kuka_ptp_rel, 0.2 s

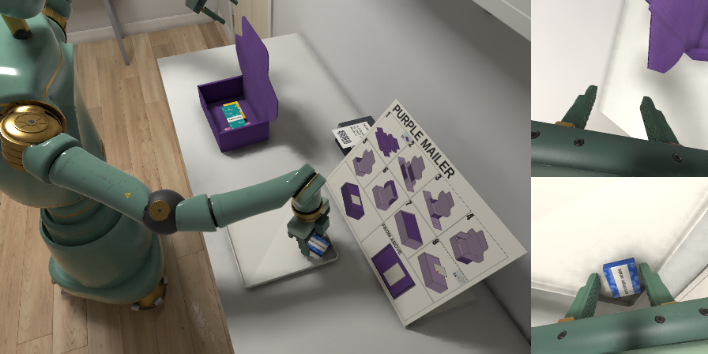R joints 80 45 -49 50 88 -108 -94, 641 -515 20, 13 -15 -98, 81 59 2, 54. L joints 140 51 -119 111 86 -54 -8, 635 211 249, 75 -22 -63, -65 -4 -76, 60. Torso joints 224. Base. Camera 393 -888 828, 20 59 -79, 95 -32 0

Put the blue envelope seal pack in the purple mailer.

R: PTP_REL {A1 -0.17, A2 0.12, A3 -0.01, A4 0.54, A5 -0.30, A6 0.44, A7 0.19}
R: GRIP(14.0)
